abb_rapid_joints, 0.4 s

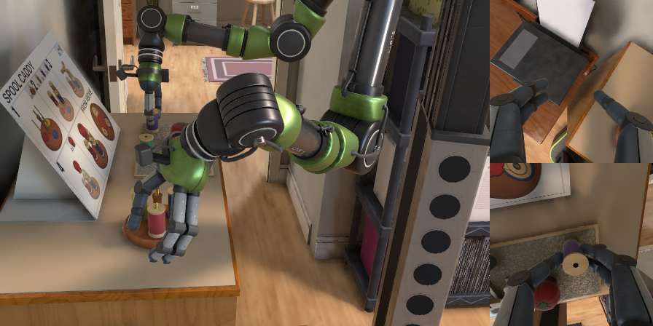R joints -9 24 76 37 -98 95, 595 -83 1032, 1 -7 -100, 17 -98 7, 23, tips 0 -19 145, 12 21 146, -12 22 147. L joints 62 5 118 48 -102 81, 387 583 1158, 35 35 -87, 71 -71 0, 67, tips 0 43 145, 12 -42 146, -12 -42 146. Torso joints 827. Base. Camera 173 1203 1629, 12 -87 -47, -99 -16 5
T_ROB_R: MoveAbsJ [-8.9,23.6,76.0,36.6,-98.4,94.8], vmax, fine, tool0;
T_ROB_R: g_MoveTo 23.1;
T_ROB_R: Set_thumb [0.0,-18.8,144.8];
T_ROB_R: Set_index [11.5,21.1,146.3];
T_ROB_R: Set_middle [-11.5,21.8,146.7];
T_ROB_L: MoveAbsJ [62.2,4.6,118.3,48.3,-102.2,81.4], vmax, fine, tool0;
T_ROB_L: g_MoveTo 67.4;
T_ROB_L: Set_thumb [0.0,42.9,145.4];
T_ROB_L: Set_index [11.5,-41.6,146.5];
T_ROB_L: Set_middle [-11.5,-41.6,146.5];
Set_torso [827.0];
Set_base [0.0,0.0,0.0];

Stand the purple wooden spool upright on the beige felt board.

T_ROB_R: MoveAbsJ [-9.2,22.5,79.5,36.1,-104.4,80.9], vmax, fine, tool0;
T_ROB_R: g_MoveTo 8.3;
T_ROB_R: Set_thumb [0.0,-6.9,140.2];
T_ROB_R: Set_index [11.5,11.4,143.9];
T_ROB_R: Set_middle [-11.5,9.8,142.7];
T_ROB_L: g_MoveTo 67.5;
T_ROB_L: Set_thumb [0.0,43.1,145.4];
T_ROB_L: Set_index [11.5,-41.4,146.3];
T_ROB_L: Set_middle [-11.5,-41.4,146.3];
Set_base [0.2,-0.1,0.0];
